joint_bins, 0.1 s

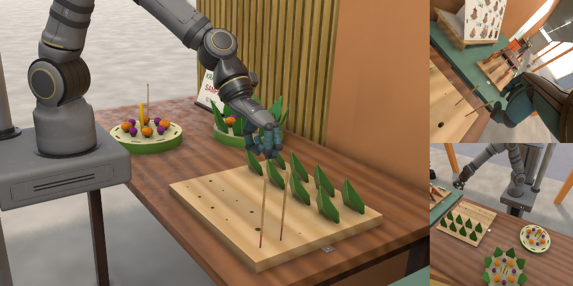R joints 53 14 2 113 127 -27 -104, 314 -402 181, 1 -7 -100, 11 -99 7, 6, tips 15 26 90, 15 53 92, 6 36 62. Torso joints 558. Base. Camera -149 -1013 507, 48 80 -36, 86 -51 0

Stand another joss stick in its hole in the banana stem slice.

127 131 126 127 125 130 132 18 128 128 128 128 128 128 128 128 128 128 128 128 128
